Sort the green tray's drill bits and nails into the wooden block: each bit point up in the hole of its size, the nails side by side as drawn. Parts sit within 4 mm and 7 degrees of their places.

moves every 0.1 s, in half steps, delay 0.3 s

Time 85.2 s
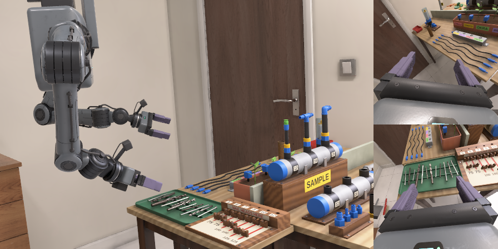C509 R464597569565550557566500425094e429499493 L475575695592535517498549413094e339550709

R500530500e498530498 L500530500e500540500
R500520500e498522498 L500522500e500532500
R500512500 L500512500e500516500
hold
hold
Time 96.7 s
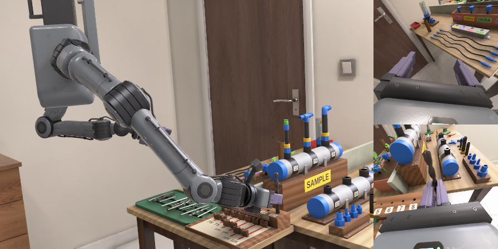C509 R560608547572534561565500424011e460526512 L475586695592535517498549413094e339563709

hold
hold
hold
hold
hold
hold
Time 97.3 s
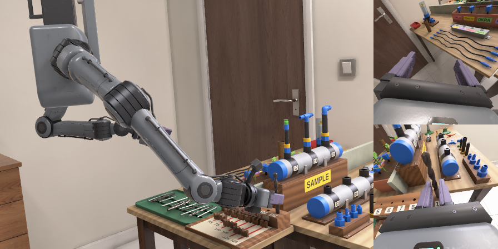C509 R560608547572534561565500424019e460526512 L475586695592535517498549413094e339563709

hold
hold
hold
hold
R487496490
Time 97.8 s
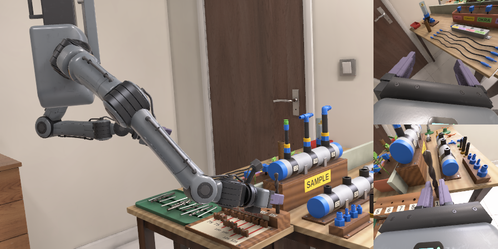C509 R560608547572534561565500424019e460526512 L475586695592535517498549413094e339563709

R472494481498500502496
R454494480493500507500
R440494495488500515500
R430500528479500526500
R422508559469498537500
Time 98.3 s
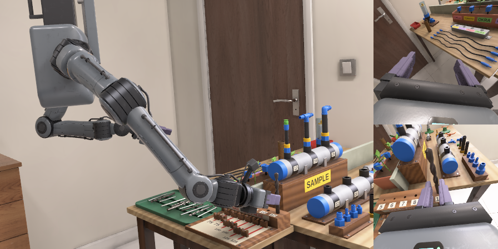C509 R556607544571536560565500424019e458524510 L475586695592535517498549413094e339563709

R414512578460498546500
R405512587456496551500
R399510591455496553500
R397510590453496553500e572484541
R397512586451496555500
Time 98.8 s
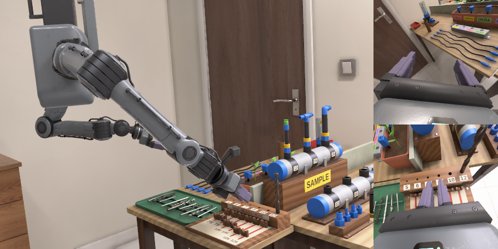C509 R534608557554570546565499424015e450506499 L475586695592535517498549413094e339563709

R397512582453498553500
R397512582453500553500
R396512580451500553500e629512669
R406510575456498547500
R421510567463500540500e570516659
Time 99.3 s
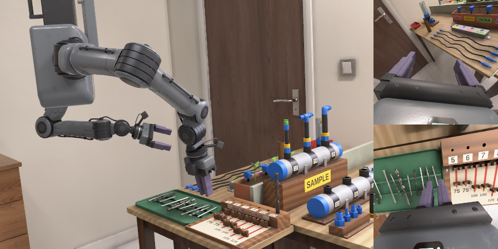C509 R505611580510599509568500427015e469503513 L475586695592535517498549413094e339563709

R450516548475500527500e542508622
R485522526488500513500e518510569
R501518510
hold
hold
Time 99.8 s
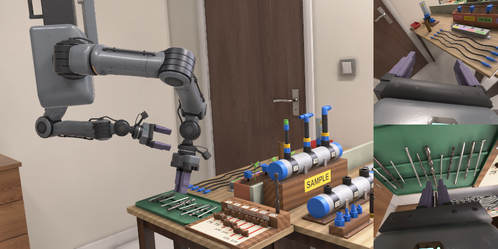C509 R485615597476594477569500428015e492506553 L475586696592535517498549413094e339563709

R498510502
R498520500
R498532498
R498540500
R498536500
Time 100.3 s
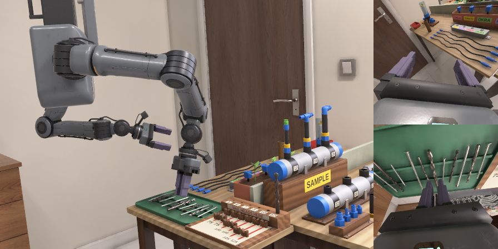C509 R485618597475594476569500428015e493508556 L475586695592535517498549413094e339563709

R500522500
R502510500
R500504500
R500502500
hold
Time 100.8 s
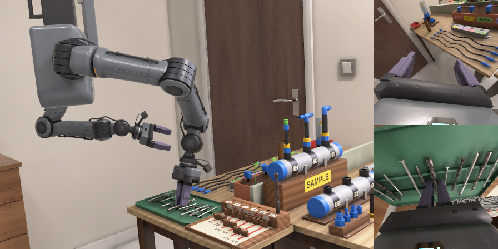C509 R485626597475594476569500428015e492513559 L475586695592535517498549413094e339563709

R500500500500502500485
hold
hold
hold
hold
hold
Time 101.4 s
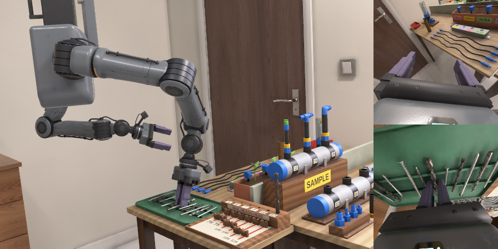C509 R485627597475594477568500427015e492514559 L475586695592535517498549413094e339563709

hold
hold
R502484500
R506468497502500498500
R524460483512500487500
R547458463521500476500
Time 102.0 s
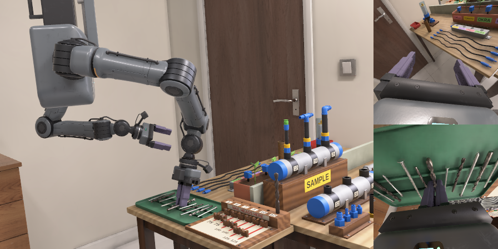C509 R485626597475594477568500427009e492514559 L475586695592535517498549413094e339563709

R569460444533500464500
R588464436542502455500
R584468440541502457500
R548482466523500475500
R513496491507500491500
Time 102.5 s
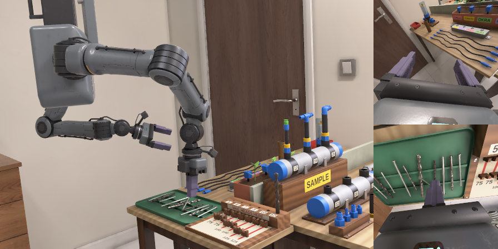C509 R498615588497600496568499427000e487504537 L475586696592535517498549413094e339563709

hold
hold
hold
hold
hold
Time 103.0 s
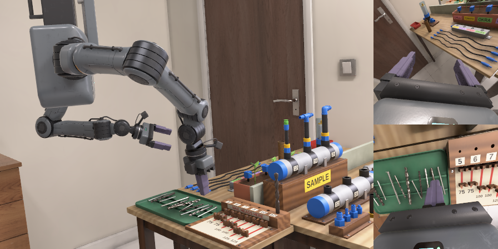C509 R507612582513598511568499426000e474501517 L475586696592535517498549413094e339563709

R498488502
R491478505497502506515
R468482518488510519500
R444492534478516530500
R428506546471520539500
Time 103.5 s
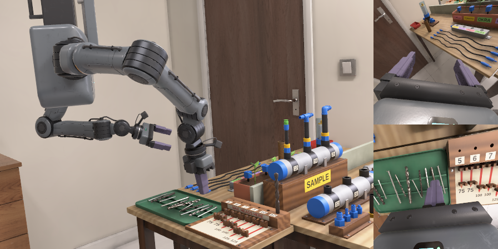C509 R506610582513599511567500426000e474501517 L475586695592535517498549413094e339563709

R420518547468524545500
R432524544473520537500
R452528534481514528500
R475526521488508517500
R497520512
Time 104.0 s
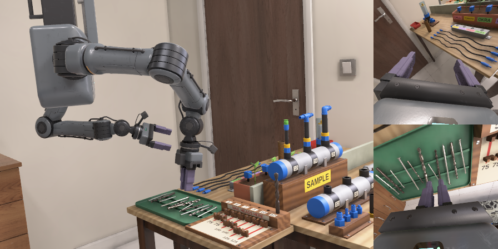C509 R489611592481598489553501415015e487503537 L475586696592535517498549413094e339563709

R503510504
R502504500500500500500
hold
hold
R500508500
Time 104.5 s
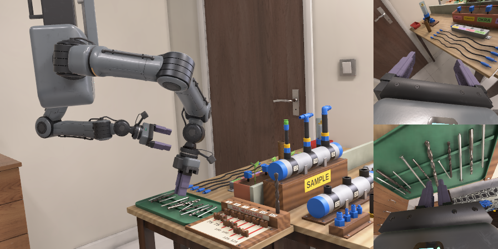C509 R485616596470594483549500413015e491509550 L475586695592535517498549413094e339563709

R502520500
R504534502
R504540502e500518516
R502534500e500516514
R500522500e499510506
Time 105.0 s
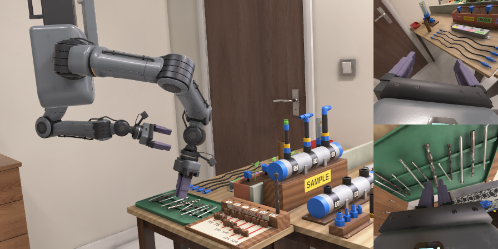C509 R485619597470594483549500413015e491511551 L475586695592535517498549413094e339563709

R500512500e500504502
hold
hold
R500500500500502500485
hold
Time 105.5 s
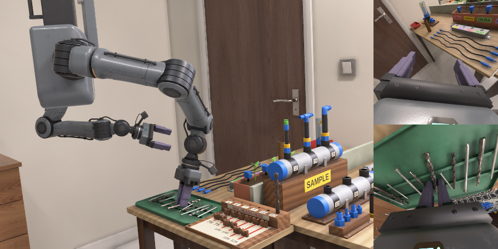C509 R485626597470594483549500413015e491514554 L475586695592535517498549413094e339564709

hold
hold
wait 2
R502486500
R506470497502498498500
R524460481510498487500
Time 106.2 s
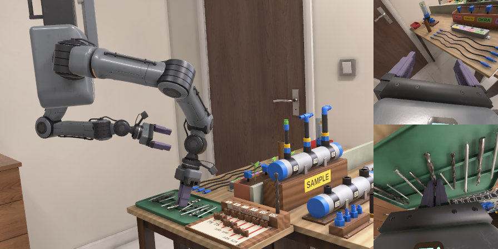C509 R485626597470594483548500412009e491514554 L475586695592535517498549413094e339564709

R547458463519496474500
R573460442529494459500
R593464431539494446500
R601464428543494441500
R603464428544494439500
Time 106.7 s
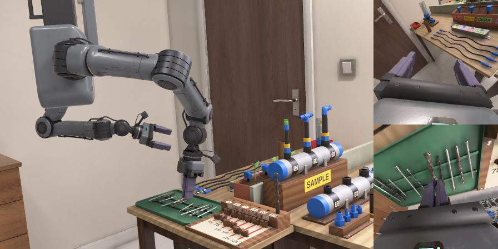C509 R493617591484599493551502414009e489508542 L475586696592535517498549413094e339564709

R609464428542494438500
R613464429542494439500
R617462431542494437500
R617462431542494437500e471516487
R610466437539494440500e507530509
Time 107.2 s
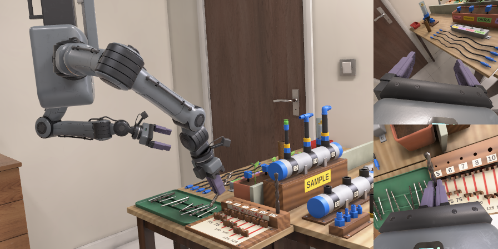C509 R522607572537587532558505419009e459502504 L475586695592535517498549413094e339564709

R597472445534494448500e529550526
R565492461525494463500e534554532
R535512480515496478500
R513522493507498489500
R504520500
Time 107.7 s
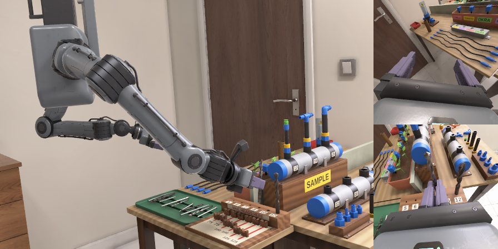C509 R551599555569542559564501423009e454509502 L475586695592535517498549413094e339563709

R500514500
R500510500
R500506500
hold
hold
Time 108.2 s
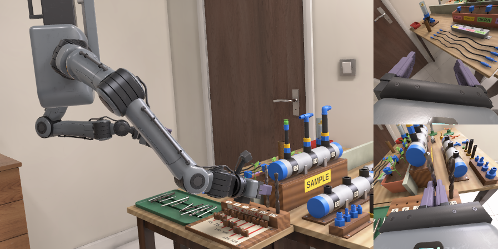C509 R553603553571534561565500424009e458518507 L475586695592535517498549413094e339563709

R500500500
R500502500
R502506500498502500500
R502508500
R500510500500500500500
R500510500
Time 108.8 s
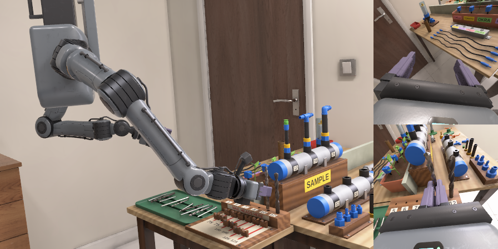C509 R553604553571534561565500424009e458519508 L475586695592535517498549413094e339563709

R500510500
R500512500
R500512500
R500510500
R498510500
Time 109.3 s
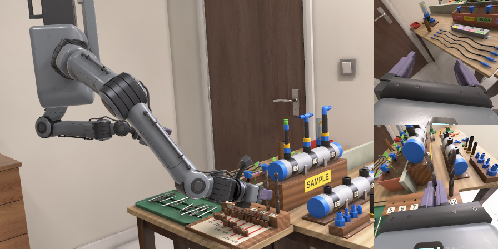C509 R554607554572534561565500424009e459521509 L475586695592535517498549413094e339563709

R500512500
R500512500
R500510500
R500510500
hold
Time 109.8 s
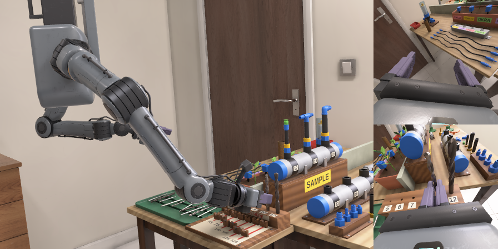C509 R554610553572534561565500424009e460524511 L475586695592535517498549413094e339563709

hold
hold
R500500500500500500510
R500500500
hold
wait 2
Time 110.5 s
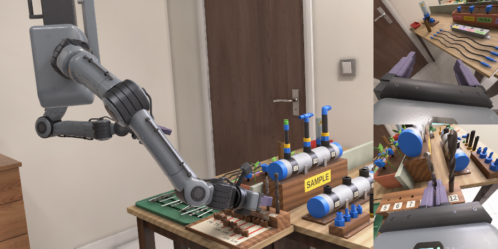C509 R554612554572534561565500424009e460525512 L475586695592535517498549413094e339563709

hold
hold
hold
hold
hold
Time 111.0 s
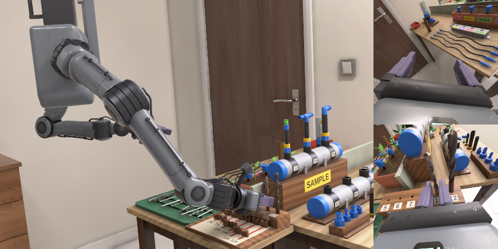C509 R554612554572534561565500424019e460525512 L475586695592535517498549413094e339563709

hold
hold
hold
R489496491
R474494481500500500496
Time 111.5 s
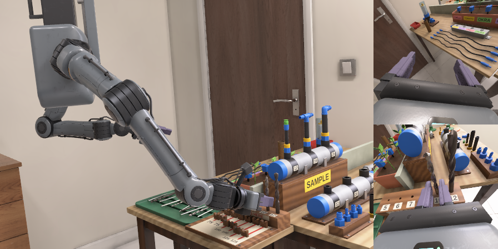C509 R554612554572534561565500424019e460525512 L475586695592535517498549413094e339563709

R458492479
R443490487498500502500
R425488517498498504500
R412488548495498505500
R403490567495498507500
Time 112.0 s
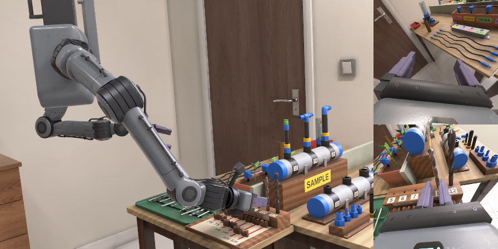C509 R547610550572535560565500424019e457523508 L475586695592535517498549413094e339563709

R400490575495496507500
R398490576493496507500
R398492576493496507500
R398498576495496507500
R398502578495498507500
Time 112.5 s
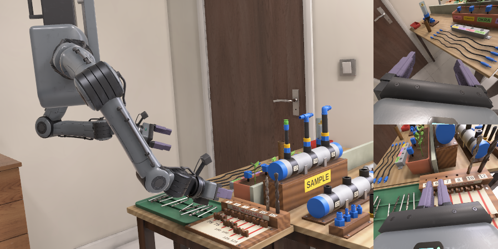C509 R521607565568542560566500425015e447513499 L475586695592535517498549413094e339563709

R398504578493498507500
R398508576493496507500
R400512577495496507500
R400514577495498507500
R398516576493498507500
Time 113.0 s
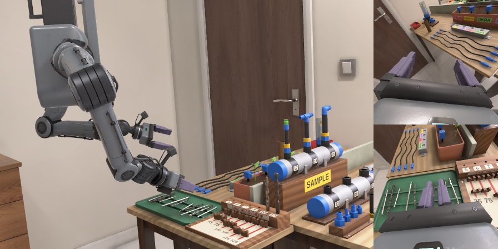C509 R492607586564550558568499426015e443513497 L475586695592535517498549413094e339563709

R403518573493498507500
R420522565495498505500
R443524554498498504500
R474524535
R498520518500500502500
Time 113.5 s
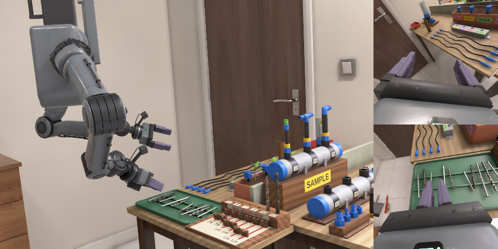C509 R465611607559558556569500428015e447531506 L475586696592535517498549413094e339563709

R505512507
hold
hold
hold
R507504505
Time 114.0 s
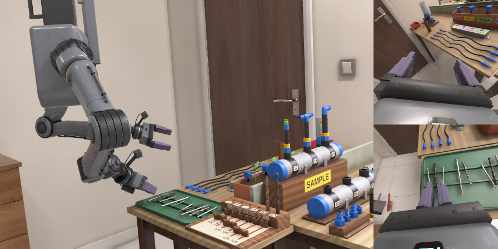C509 R460616614557560556570500428015e447542513 L475586695592535517498549413094e339563709

R515510512
R523520523
R532526532
R534530534
R529528528
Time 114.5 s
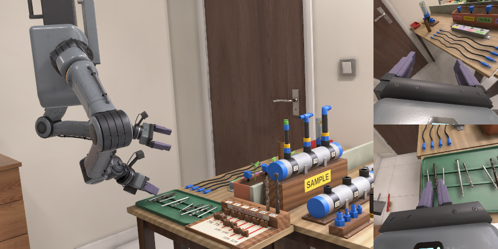C509 R462618616557560556570500428015e448543515 L475586695592535517498549413094e339563709

R520520518
R513512512
R505508505
R502504502498498500500
hold
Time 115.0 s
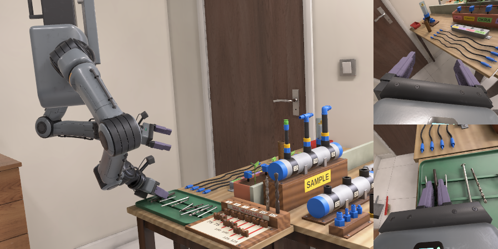C509 R470625623557560556570500428015e452547521 L475586696592535517498549413094e339563709

R500500500500500500500
hold
R500500500500500500485
hold
hold
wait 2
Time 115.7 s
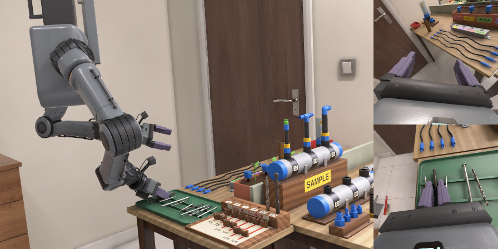C509 R470626624557560556570500429015e453547522 L475586695592535517498549413094e339563709

hold
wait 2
R500484500
R502468498502504502500
R518460484509514509500
R532460470518526518500
